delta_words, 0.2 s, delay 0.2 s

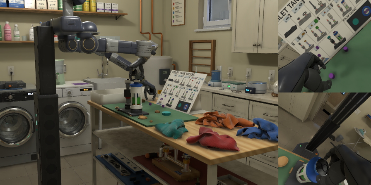R -20 210 1982, 0 100 0, -95 0 -32, 32, tips 15 14 125, 15 78 126, 6 44 74, -10 40 66, -21 39 59. L 81 383 2281, 0 100 0, -96 0 -30, 21, tips 15 -21 124, 15 -72 125, 6 -43 74, -10 -40 66, -22 -39 60. Base. Camera 451, 0 15 99, 100 0 0

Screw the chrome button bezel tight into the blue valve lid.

R right 0 cw 24 close 18t500514498i501486498m500500495r500500495l501500497 L right 0t500500500i500500500m500500500r500500500l500500500
